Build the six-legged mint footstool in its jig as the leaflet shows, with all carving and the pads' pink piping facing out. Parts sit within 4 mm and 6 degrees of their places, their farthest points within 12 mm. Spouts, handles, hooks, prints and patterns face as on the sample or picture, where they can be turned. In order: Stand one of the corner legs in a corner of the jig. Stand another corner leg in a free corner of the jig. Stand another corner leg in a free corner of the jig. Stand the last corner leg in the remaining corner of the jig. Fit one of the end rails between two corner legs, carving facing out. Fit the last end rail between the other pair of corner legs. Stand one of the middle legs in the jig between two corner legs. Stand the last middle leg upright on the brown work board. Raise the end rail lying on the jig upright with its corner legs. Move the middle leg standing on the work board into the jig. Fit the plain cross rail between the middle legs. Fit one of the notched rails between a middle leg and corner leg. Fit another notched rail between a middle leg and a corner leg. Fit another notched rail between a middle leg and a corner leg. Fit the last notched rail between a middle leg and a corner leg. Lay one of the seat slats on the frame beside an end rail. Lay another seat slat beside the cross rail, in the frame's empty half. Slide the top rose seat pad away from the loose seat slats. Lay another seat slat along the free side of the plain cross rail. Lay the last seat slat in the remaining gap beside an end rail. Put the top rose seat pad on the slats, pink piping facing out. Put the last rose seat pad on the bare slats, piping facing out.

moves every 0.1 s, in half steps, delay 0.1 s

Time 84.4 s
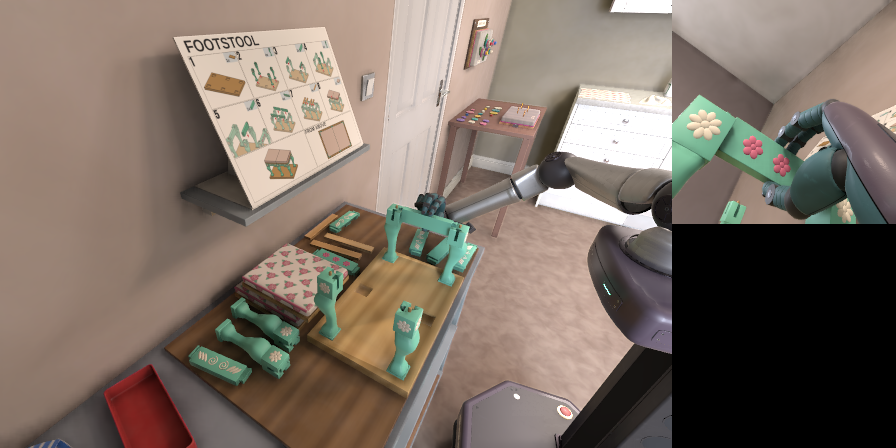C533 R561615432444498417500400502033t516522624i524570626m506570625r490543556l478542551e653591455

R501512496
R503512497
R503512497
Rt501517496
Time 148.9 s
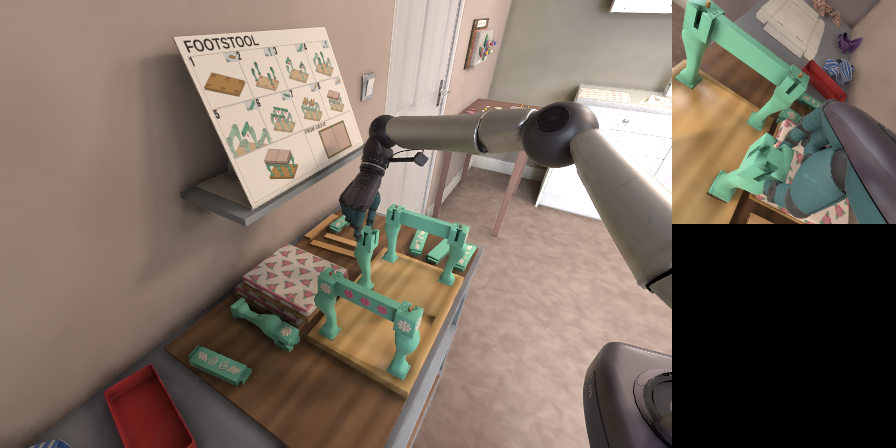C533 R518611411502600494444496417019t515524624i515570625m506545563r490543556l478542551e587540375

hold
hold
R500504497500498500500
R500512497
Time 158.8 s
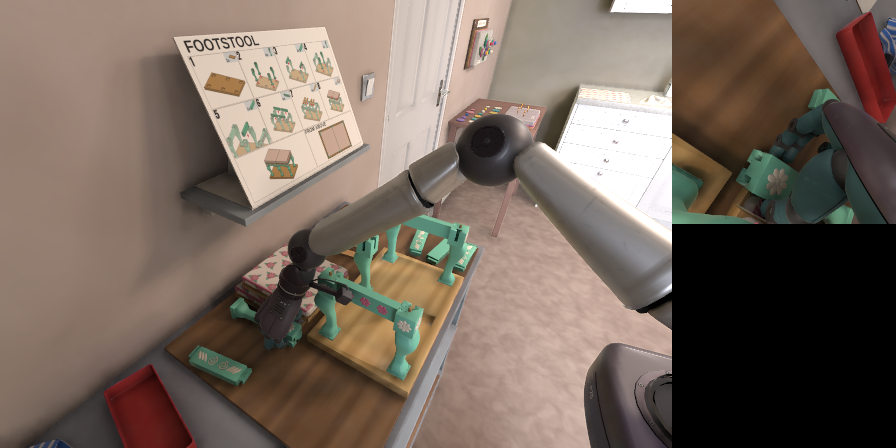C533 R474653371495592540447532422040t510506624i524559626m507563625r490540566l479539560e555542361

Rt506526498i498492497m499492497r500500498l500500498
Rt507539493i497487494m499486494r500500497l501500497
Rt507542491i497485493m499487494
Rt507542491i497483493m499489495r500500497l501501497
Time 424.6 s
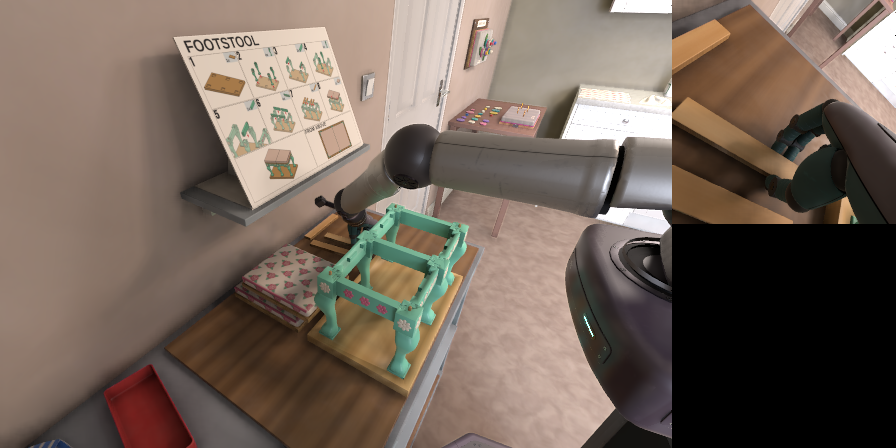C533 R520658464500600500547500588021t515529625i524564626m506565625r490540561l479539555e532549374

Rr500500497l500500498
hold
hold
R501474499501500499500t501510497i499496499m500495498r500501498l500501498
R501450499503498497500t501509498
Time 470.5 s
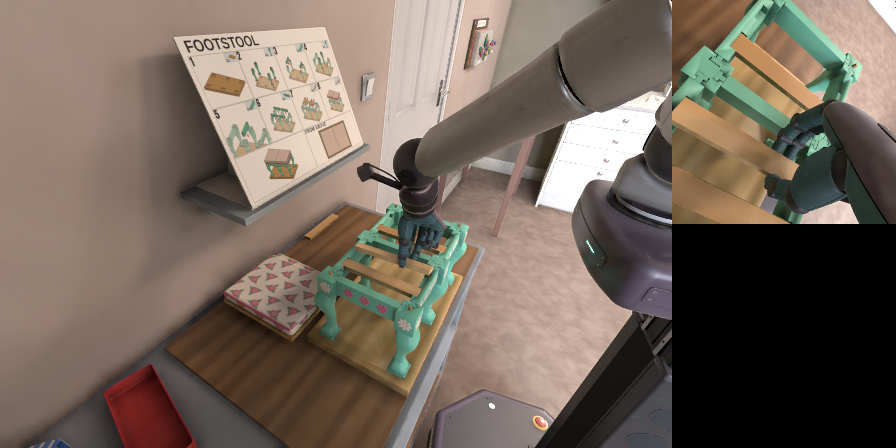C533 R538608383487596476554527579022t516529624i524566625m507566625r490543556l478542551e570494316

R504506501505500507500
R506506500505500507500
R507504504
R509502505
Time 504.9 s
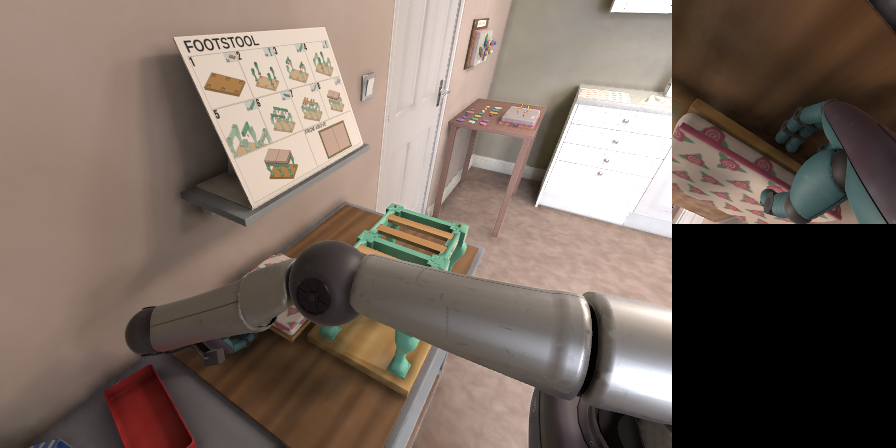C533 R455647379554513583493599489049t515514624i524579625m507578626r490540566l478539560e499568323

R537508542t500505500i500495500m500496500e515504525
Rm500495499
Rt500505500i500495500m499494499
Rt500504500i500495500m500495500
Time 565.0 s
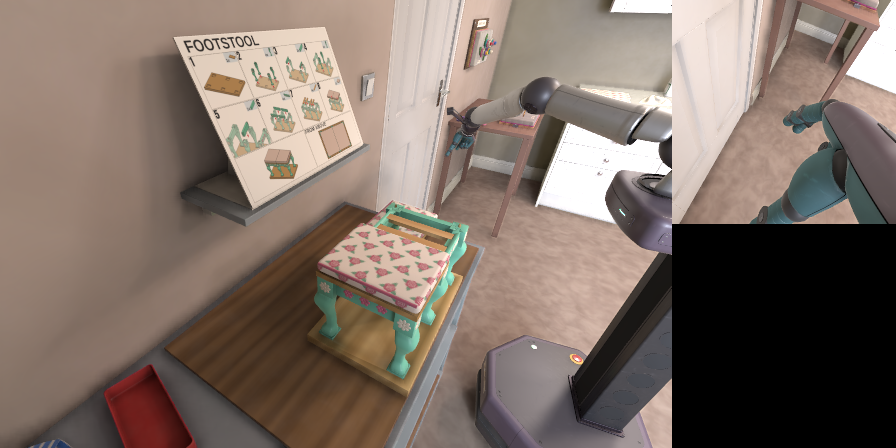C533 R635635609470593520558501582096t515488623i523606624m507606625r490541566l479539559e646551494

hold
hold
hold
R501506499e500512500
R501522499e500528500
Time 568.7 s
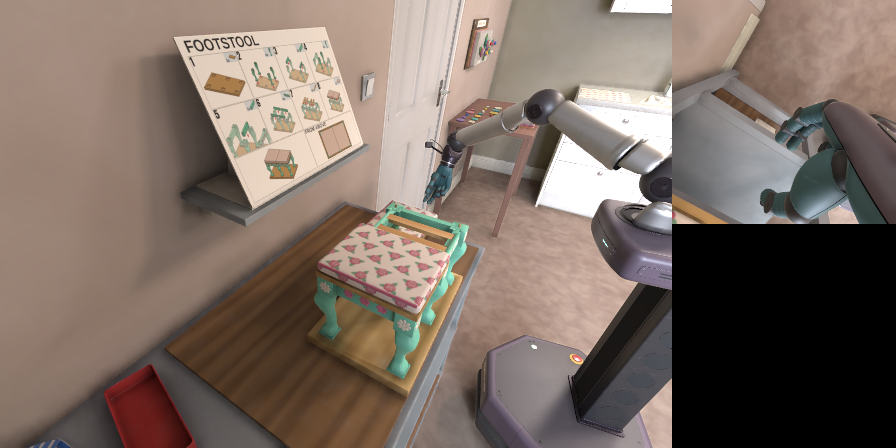C533 R593657539443547432523588542050t515514624i524579625m507580625r490540566l478539560e652559494

R445504415458492519500
R447504416460492517500
R453504424464492516500
R460502437472494513500
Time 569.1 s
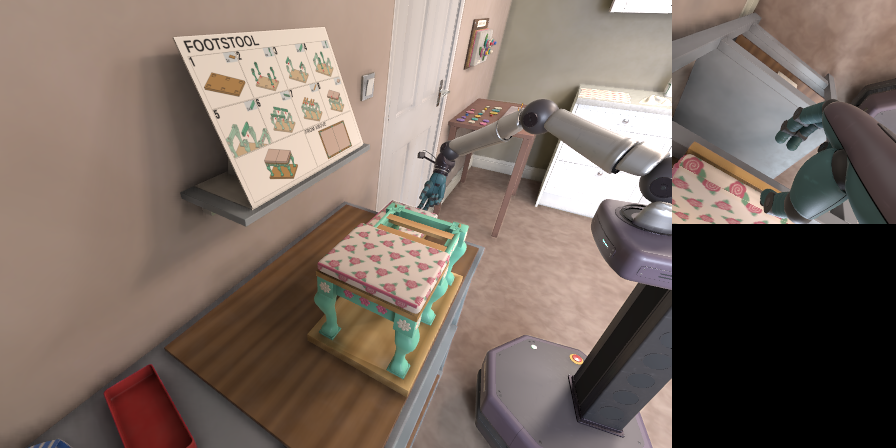C533 R584657526443526422513597523051t515514624i524579625m507580625r490540566l478539560e651566496

R476502459482496508500
R488500478
R497500492
hold
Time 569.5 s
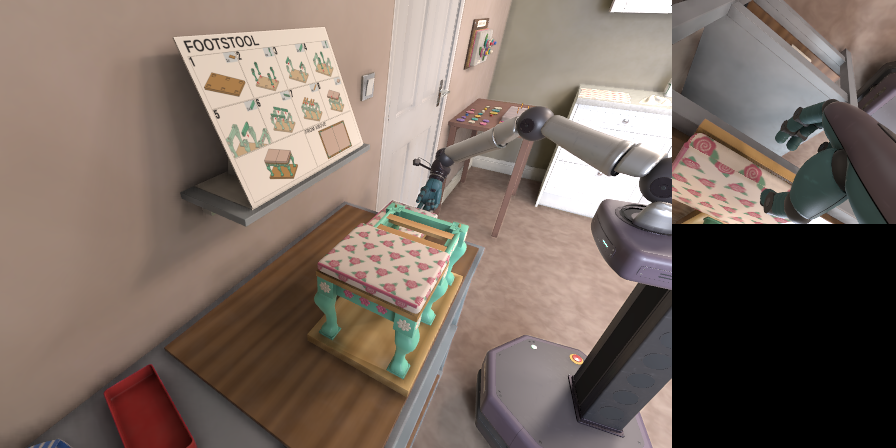C533 R579657518444512418507599510051t515514624i524579625m507580625r490540566l478539560e650571496

hold
hold
R492498485501500501500
R483498474
R477496466
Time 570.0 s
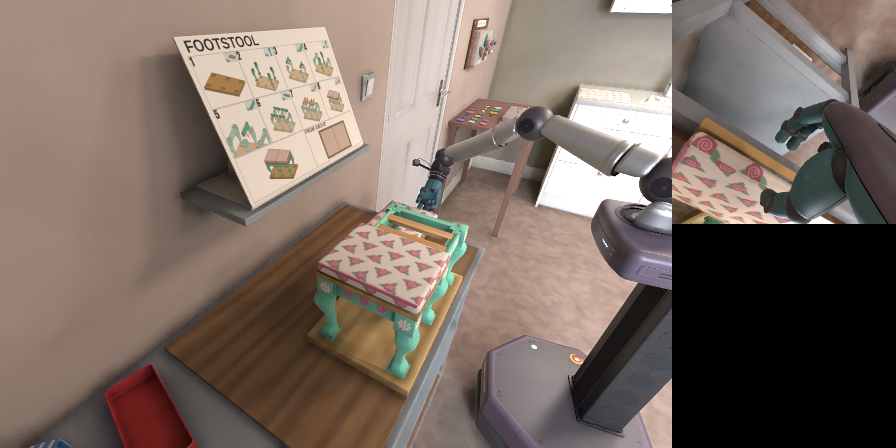C533 R578657517444512418507599510051t515514624i524579625m507580625r490540566l478539560e650571496

R476498464
R477498466
R480498468
R486498477
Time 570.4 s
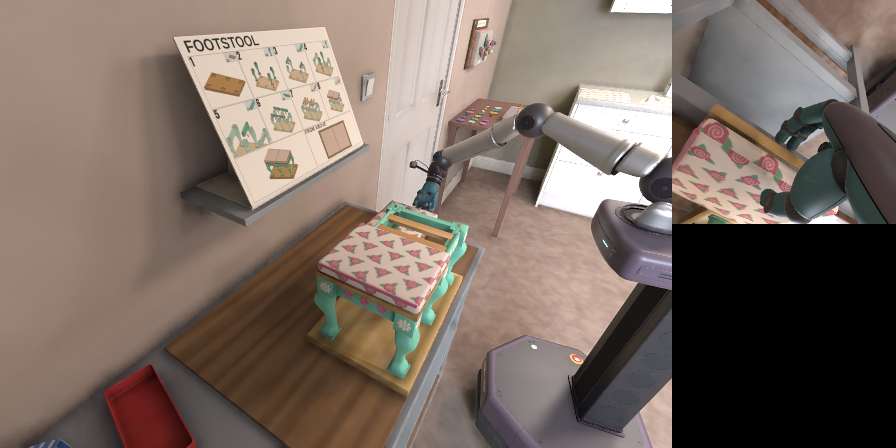C533 R574657511444512418507599510051t515514624i524579625m507580625r490540566l478539560e648569494

hold
hold
Rt500506500i500495500m500495500
hold
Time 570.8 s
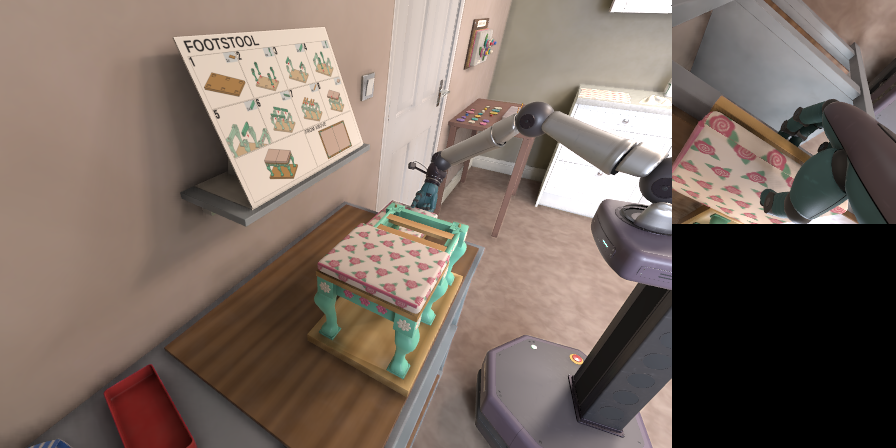C533 R573657509444512418507599510050t515514624i524579625m507580625r490540566l478539560e647567493

Ri500495500m500495500
Rt500504500i500495500m500495500
Rt500503500i500495500m500495500
Rt500503500i500495500m500495500
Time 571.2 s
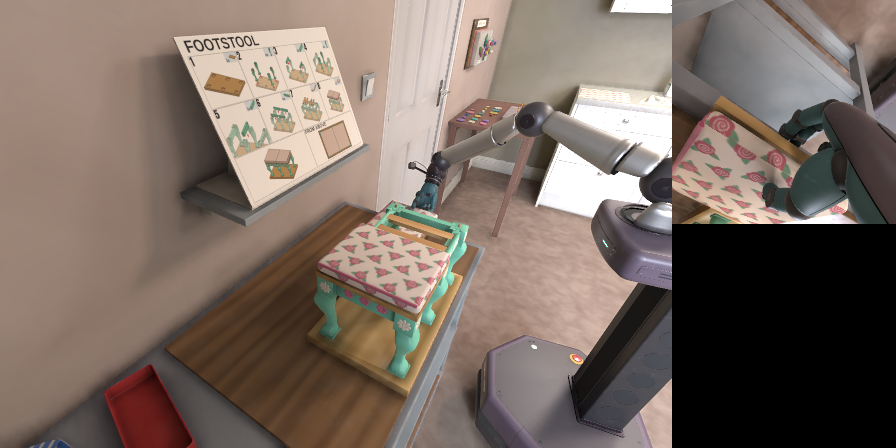C533 R573657509444512418507599510039t515520624i524574625m506574625r490540566l478539560e647567493

Rt500503500i500495500m500495500
Rt501500500i499499500m500499500
Rt501510498i499495499m500495498r500500498l501500499
Rt502520495i498490497m499490496r500500497l501500497
Rt502527492i498486496m499487495
Rr500500497l501500497
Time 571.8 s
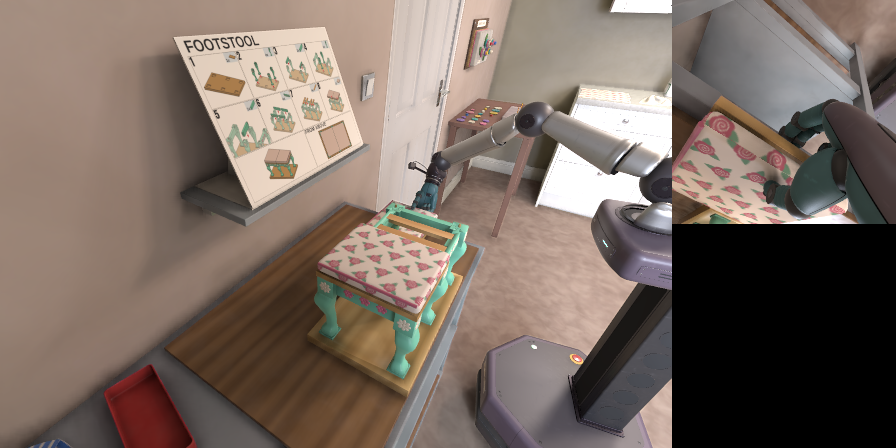C533 R573657509444512418507599510031t515523624i524570625m506570625r490540564l479539558e647567493

Ri499486496m500486495r500500497l501500498
Rl501500498
Rr500500497l500500498
Rl500500498
hold
Rr500501497l500501498
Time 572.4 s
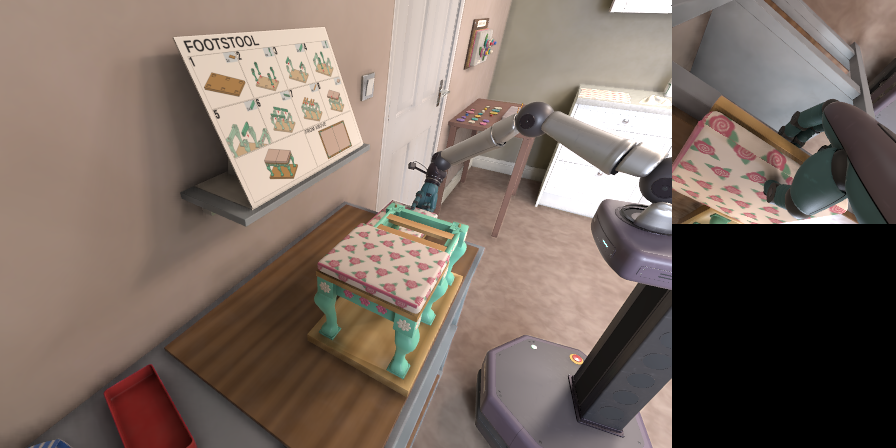C533 R573657509444512418507599510031t515524624i524569625m507570625r490540559l479540554e647567493

R501494499499500501500
R503474500492500506500
R503452500484500512500r499501499l500501499
R503436500480500516500
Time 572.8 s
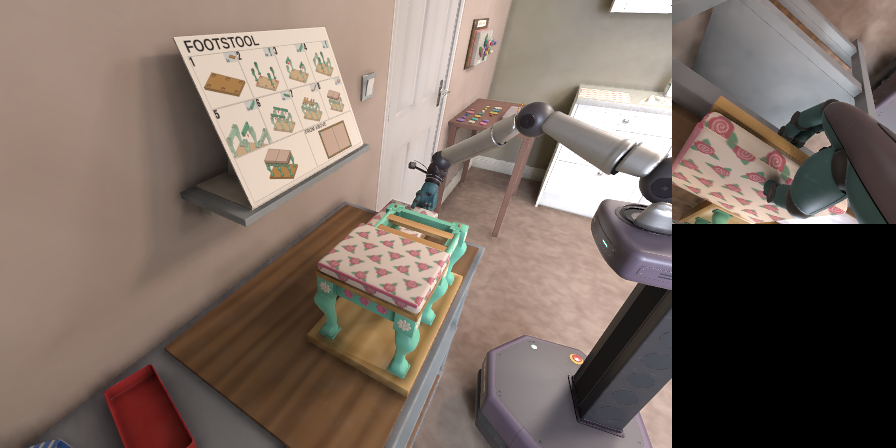C533 R573656509444510418506599508031t515524624i524569625m507569625r490541557l479540552e647568493

R503434500480500516500
R503452500485500513500t502527492i498487497m499488496r500501499l500501499
R501472499490500508500
hold
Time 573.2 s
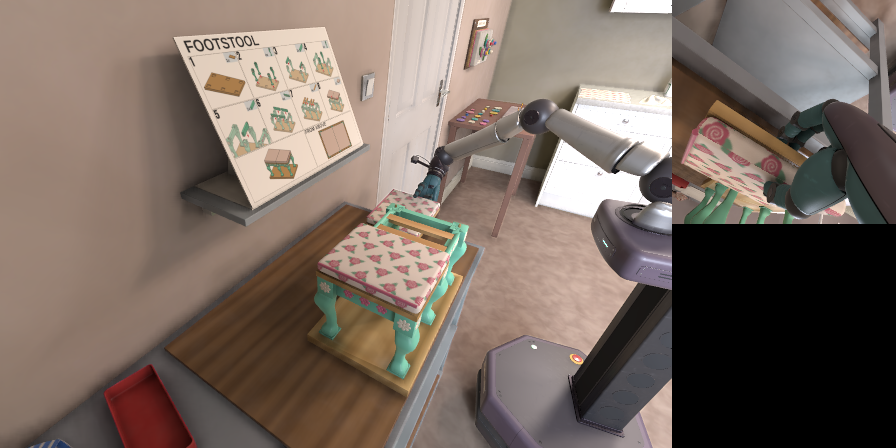C533 R573645509443496418497600497031t515523624i524569625m507569625r490542556l478542551e651566495

hold
hold
hold
Re513508509
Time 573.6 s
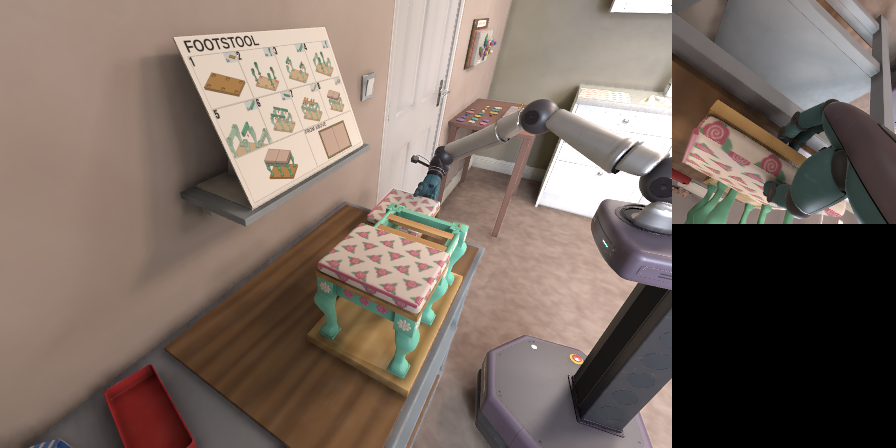C533 R573644509443495418497600496031t515523624i524569625m507569625r490542556l478542551e651566496

Re528514520
Re545518528
R501496499497500503500e551524530
R501496499e554528530
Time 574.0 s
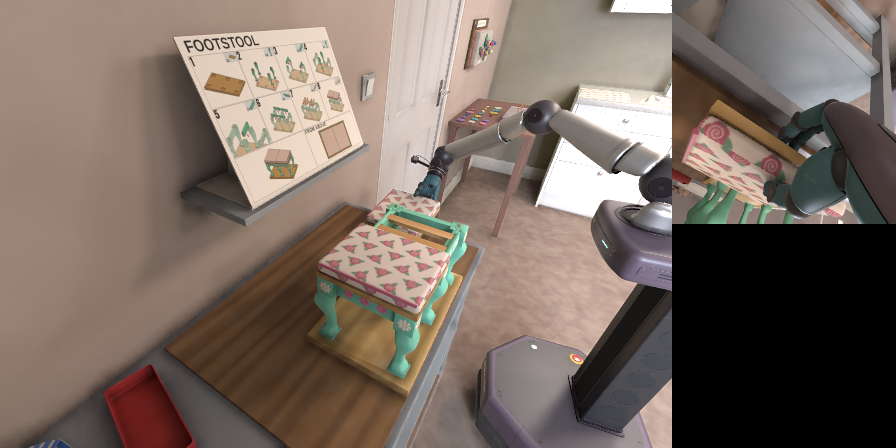C533 R573645509443495418497600496031t515523624i524569625m507569625r490542556l478542551e655567498

Re548532528
Re548534525
Re546540523
Re543542521
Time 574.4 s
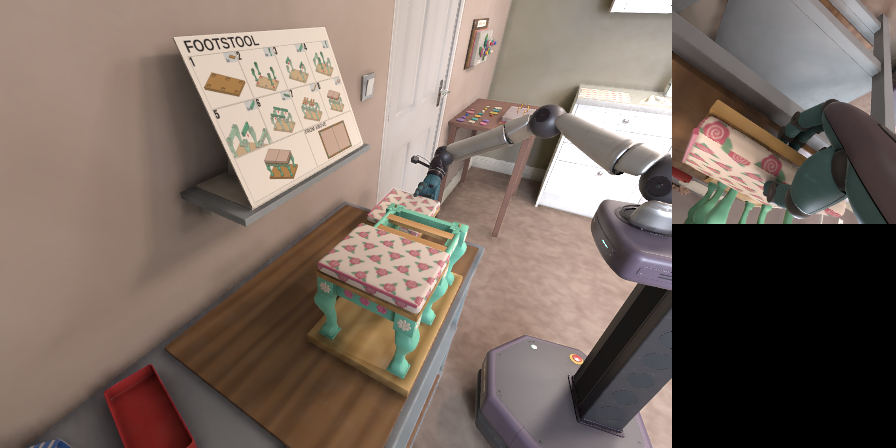C533 R573644509443495418497600496031t515523624i524569625m507569625r490542556l478542551e664572503

Re543546518
Re539550517
Re536552514
Re532544510
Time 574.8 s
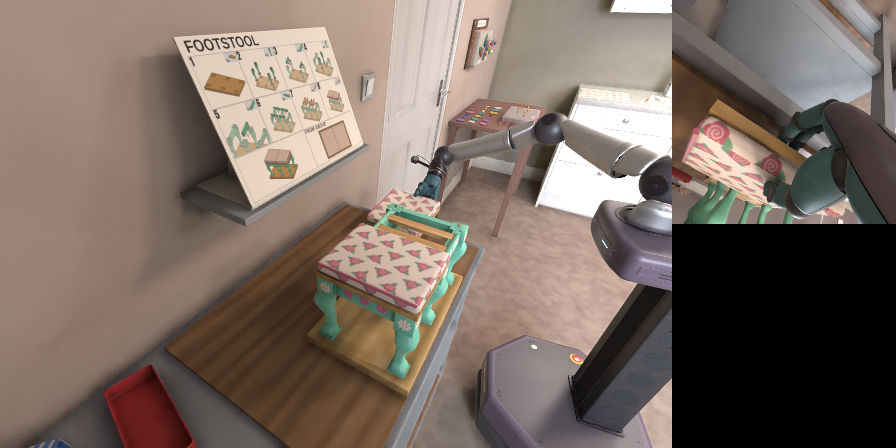C533 R573644509444495418497600496031t515523624i524569625m507569625r490542556l478542551e671578507

Re520530505
Re511518502
hold
hold
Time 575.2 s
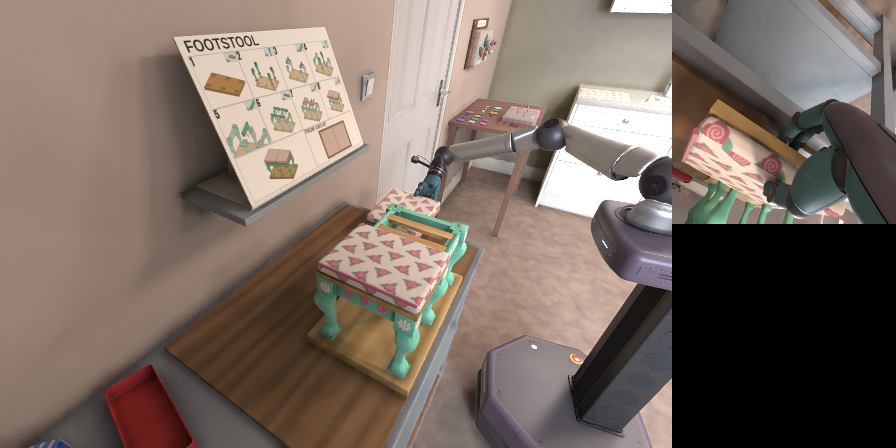C533 R573644509443495418497600496031t515523624i524569625m507569625r490542556l478542551e675583508

hold
R501492499
R503468494t502530490i499486496m499487496r500501500
R505440491499502501500t502531489i499485496m499486496e523466505
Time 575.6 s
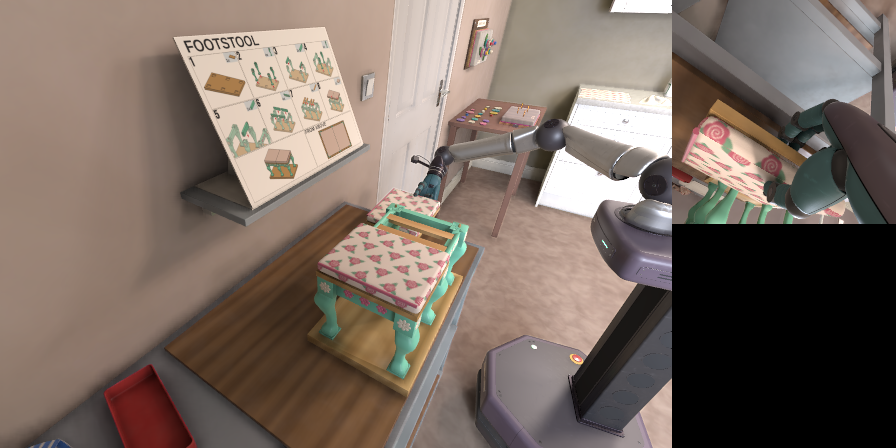C533 R573644509443495418497600496031t515523624i524569625m507569625r490542556l478542551e675584508

R509412484497504503500e538446505
R516398479497508503500e553432505
R520392472497512503500e565420500
R525390466499516504500e576418497
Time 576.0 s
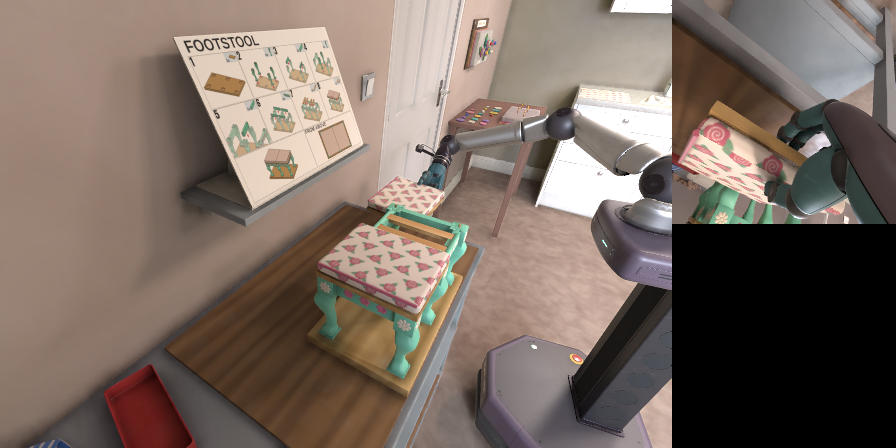C533 R575630507441494420496600495031t514524624i525569625m506569625r490543556l478542551e681575509

R529394459499522504500e586412489
R535398453499526504500e591410480
R537404442497532503500e594408472
R539412433497536503500e596406460
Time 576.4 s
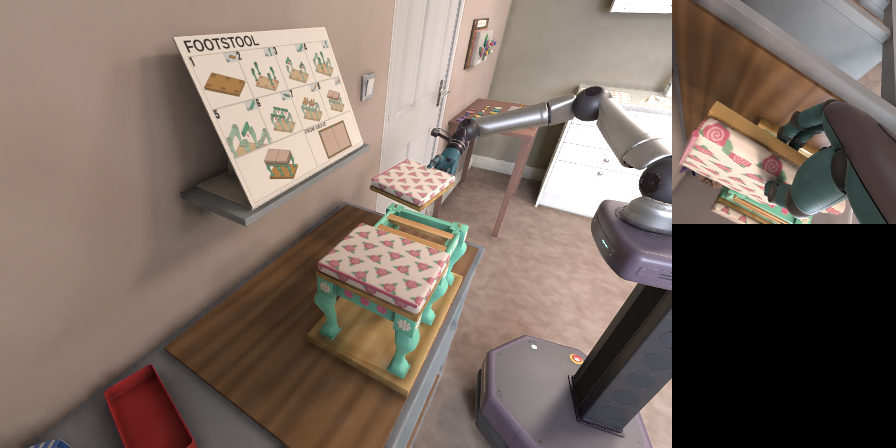C533 R579612501431493428494600496031t514524624i525569625m506570625r490543556l478542551e695560507

R538422423497540503500e593408452
R536432416499542504500e584412444
R531442409499544504500e571418440
R528452407499544504500e557422438
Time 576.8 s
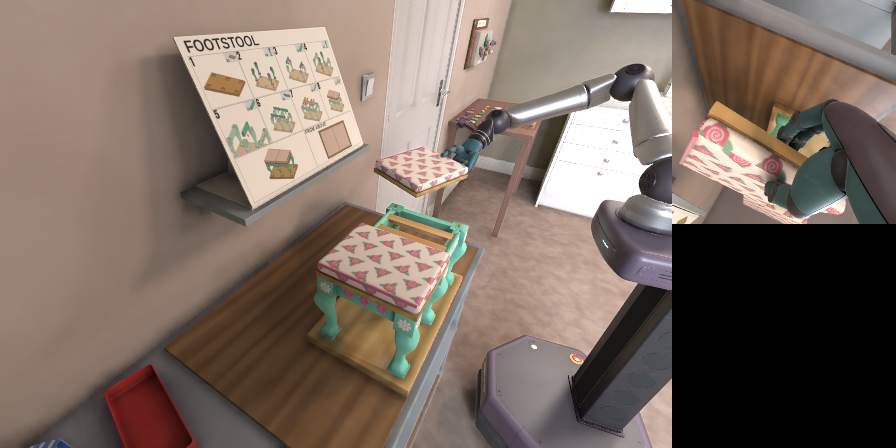C533 R584600491417492444492600497031t514524624i525569625m506570625r490543556l478542551e710543500

R523462404500544503500e540428439
R518468406500542503500e520432440
R513474406500542503500e503436443
R509478408500540503500e483436444
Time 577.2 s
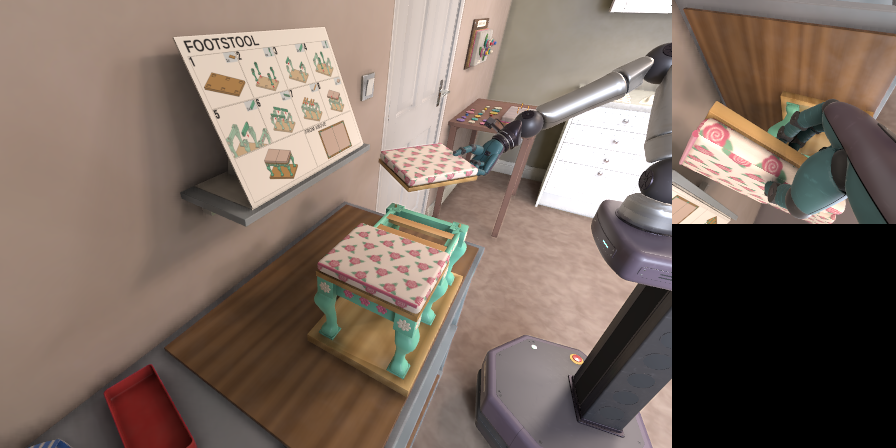C533 R588593476406491467490600500031t514524624i525569625m506570625r490543556l478542551e718529489

R506484408500540503500t504530489e465436446
R501484407499538504500e445434442
R497490405500538506500e425434434
R494494405502538504500e406434422
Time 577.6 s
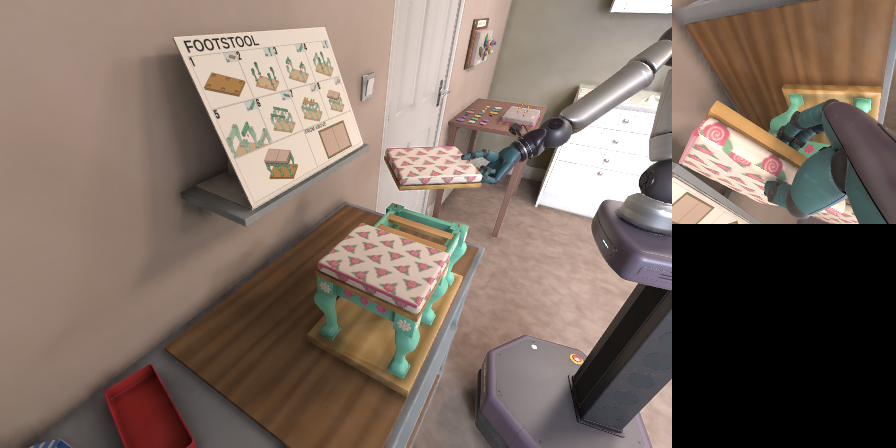C533 R588590459401491493490600502031t514524624i525569625m506570625r490543556l478542551e713517478

R493496407502536504500e397440417
R490496413502534504500e399450415
R491498421502530504500e403466425
R488498427502528504500e407482442
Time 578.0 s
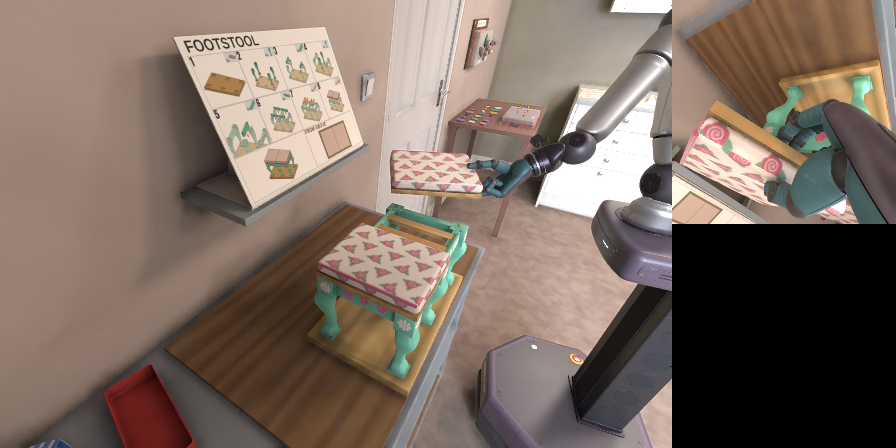C533 R587590444402490514490599505031t514524624i525569625m506570625r490543556l478542551e696506463

R487500431500526503500e406496460
R486502430500524503500e400508476
R484506429501522501500e390520484
R483508427501522501500e382530484
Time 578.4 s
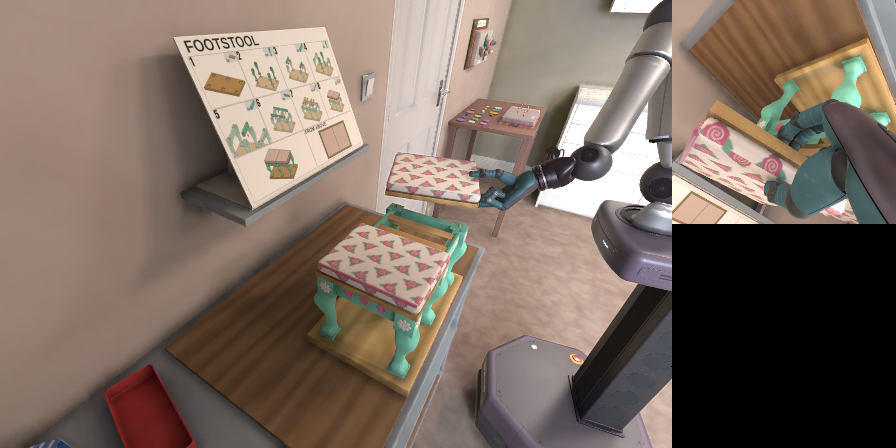C533 R584590433405489529490599507030t514524624i525569625m506570625r490543556l478542551e680504455

R480512422501524501500e370540476
R478514415503526503500e364550462
R475520406503526503500
R472522404503526503500
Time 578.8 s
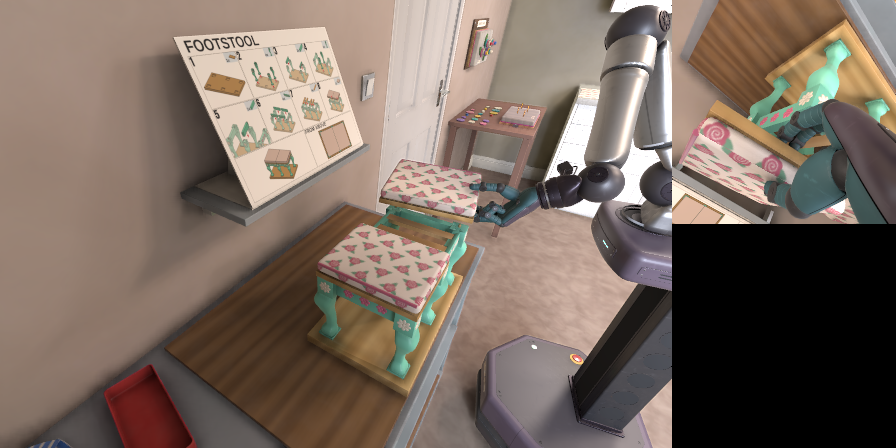C533 R581593420410489543492599509030t514524624i525569625m506570625r490543556l478542551e659510451

R473524411503522503500t505530489i497485496
R478522423503518503500
R486514450
hold
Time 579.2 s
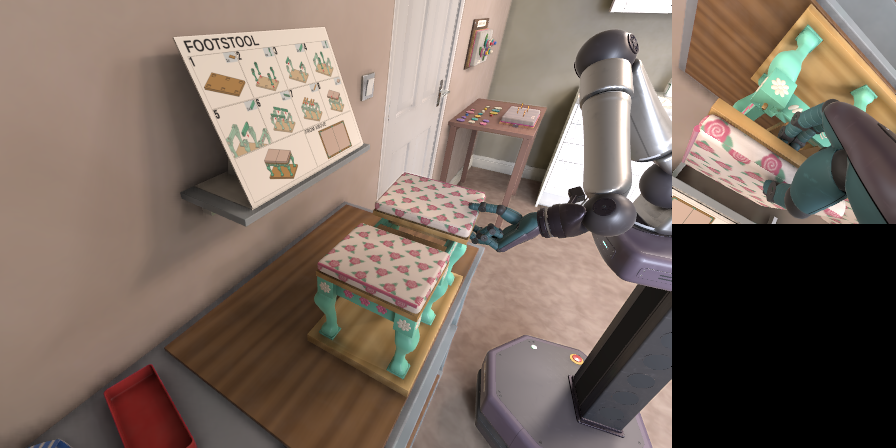C533 R577597407416488553493599511031t516524624i523570625m506569625r490543556l478542551e640520440

hold
hold
hold
R501498501501500501500t502530489i499484495
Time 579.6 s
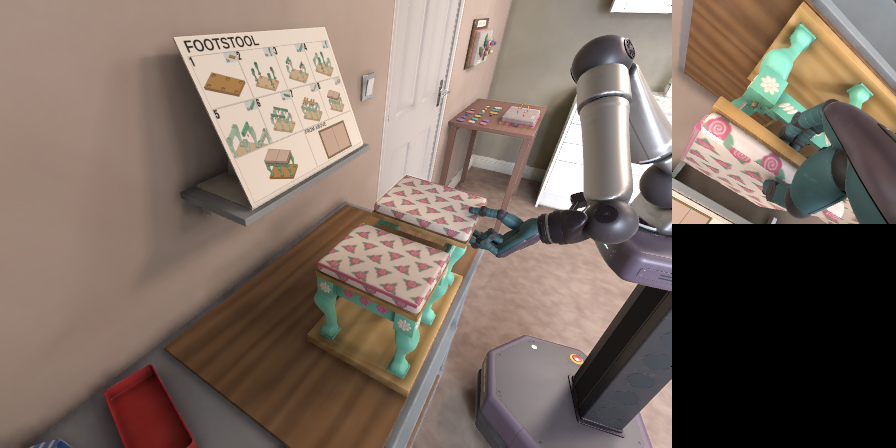C533 R576598404417488554493599511031t516524624i523570625m506569625r490543556l478542551e637522437

hold
R503502500
R500512497500500500500
R497520494
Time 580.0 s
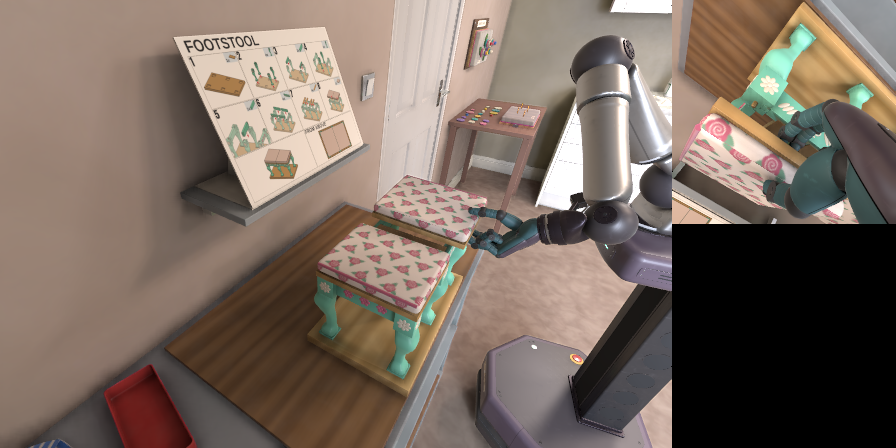C533 R576598404417488554493599512030t516524624i524570625m506569625r490543556l478542551e637522436

R495526493499500499500
R495528490
R494532489t501530489i498484496
R494530489500500500500
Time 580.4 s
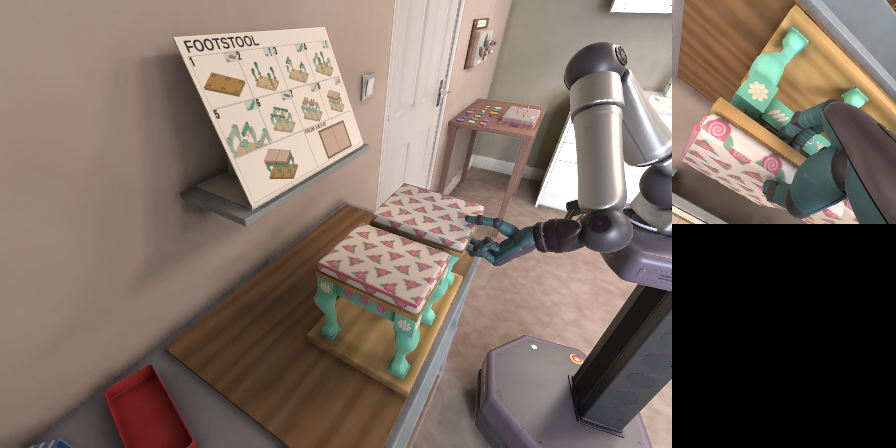C533 R575603403417490555494599511030t516524624i524570625m506569625r490543556l478542551e634525435

R497522492
R500512497
hold
hold
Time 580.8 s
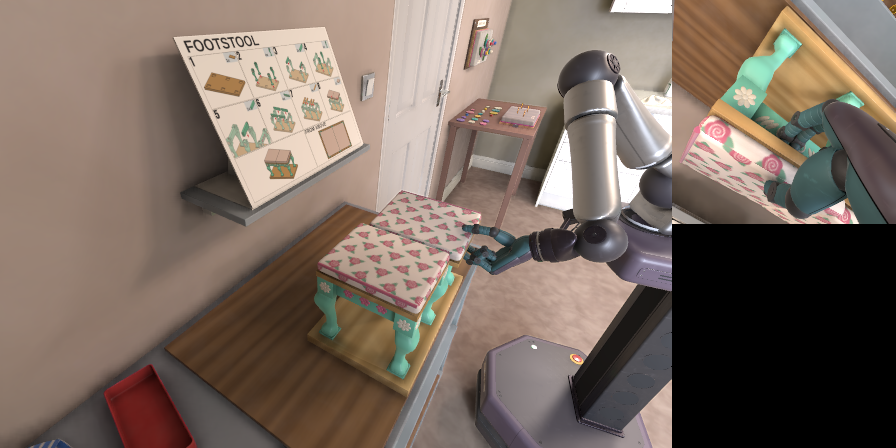C533 R574607401417490555495599510030t515524624i524570625m506570625r490543556l478542551e630529434

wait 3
R504498504
hold
R506498505
hold
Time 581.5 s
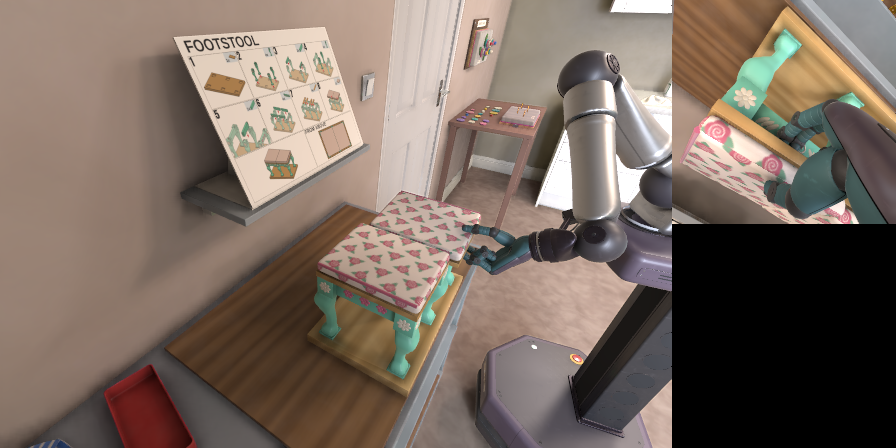C533 R574607401417490555495599510030t515524624i524569625m506569625r490543556l478542551e630529434

hold
hold
hold
R501498501500500500500t501523493i499488497m500489497
Rt500508498i500496499m500496499
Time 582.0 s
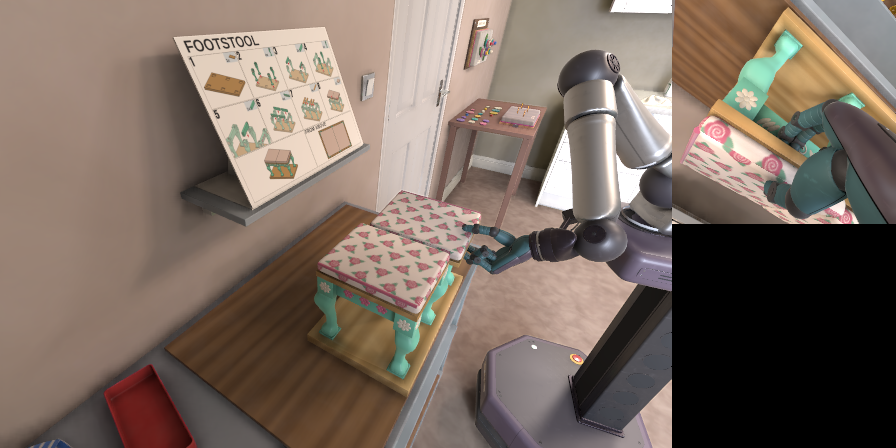C533 R574607402417490555495599510031t515524624i524569625m506569625r490543556l478542551e631529434

Rt500499500i500501500m500501500
Rt500497500i500503500m500503500
Rt500496500i500505500m500505500
Rt500490500i500511500m500510500r500498503l500498503
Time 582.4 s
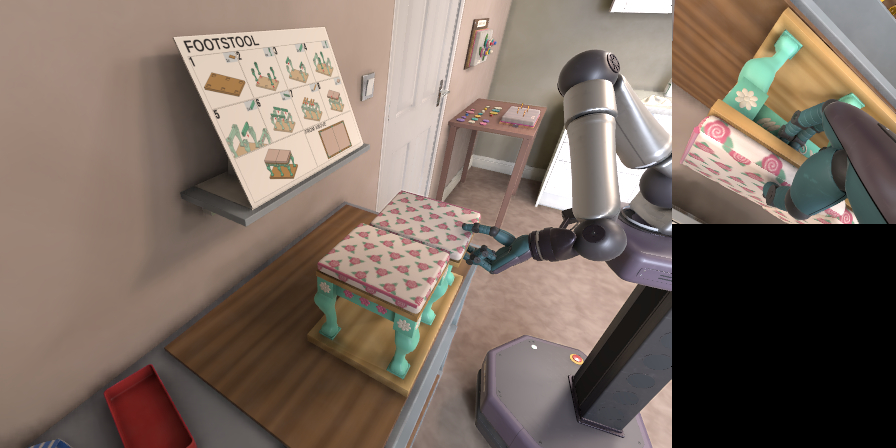C533 R574607402417491555496599510036t515521624i524572625m506572625r490543556l478542551e631529434

Rt500492500i500508500m500508500r500497504l500499503
Rt500495500i500504500m500504500r500499505l501498506
Rt500499500r500499503l501499503
Rt500501500r500500502l501498503
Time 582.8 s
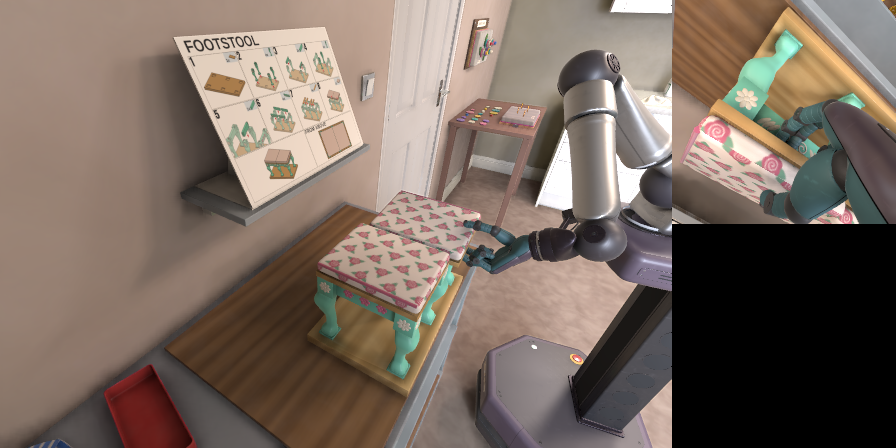C533 R574607402417490555495599510052t515513624i524580625m506580625r490541560l478541554e631529434

Rr500500502l501499503
Rr500500502
Rr500500502l500500502
Rr500500502
Rr500500502l500500501
Rr500500502
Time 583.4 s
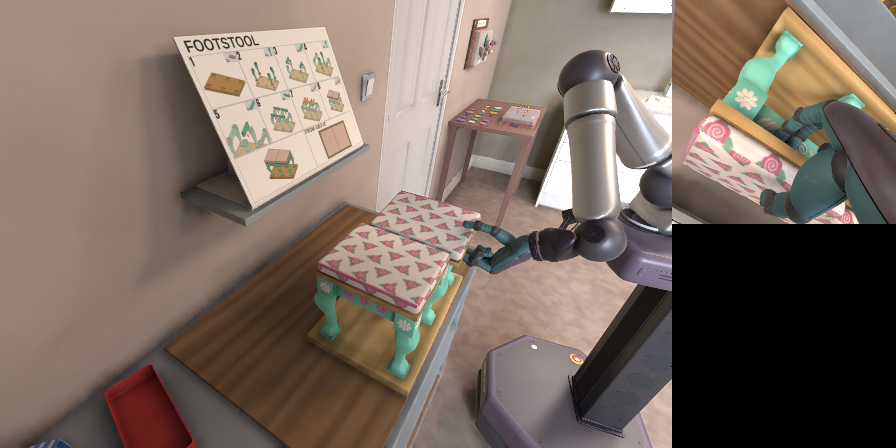C533 R574607402417490555495599510051t515514624i524580625m506579625r490541565l479539559e630529434

hold
R513500495
R528500485
R540498474
R545494471
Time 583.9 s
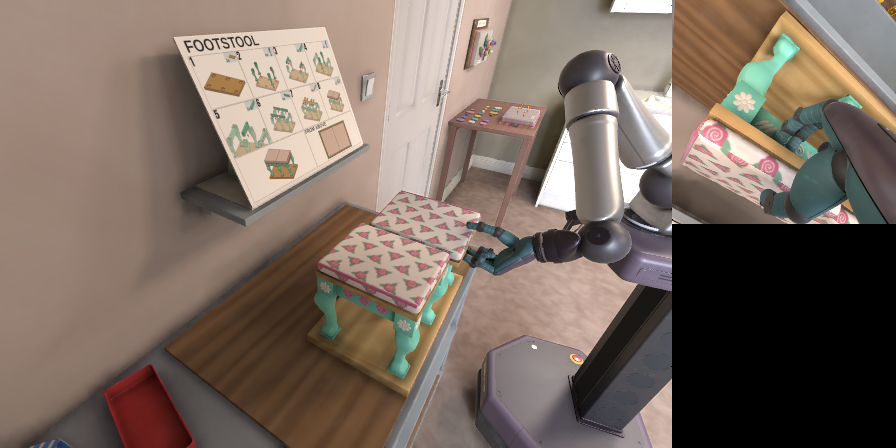C533 R576608400417491555495599510051t515514624i524580625m506579626r490540566l479539560e630529433

R537482477
R519468488
R503464500
R490474508
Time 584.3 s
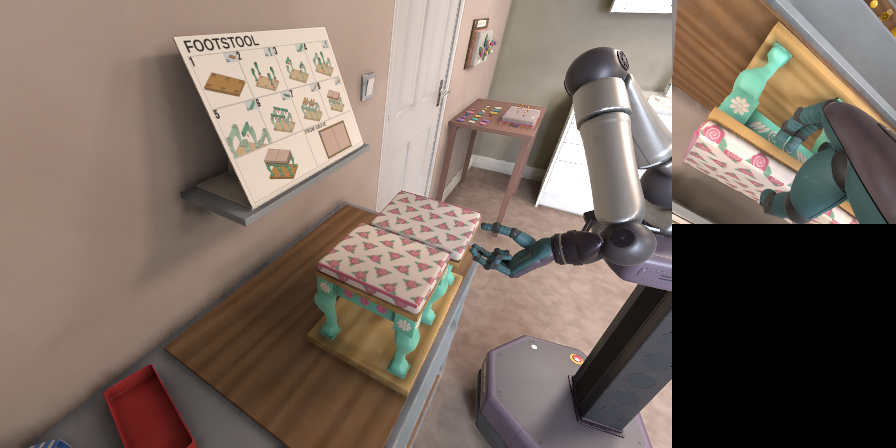C533 R581604397417490554495599510051t515514624i524580625m506579626r490540566l479539560e631527430

R485488513
R484496515
R485498513
R486498512
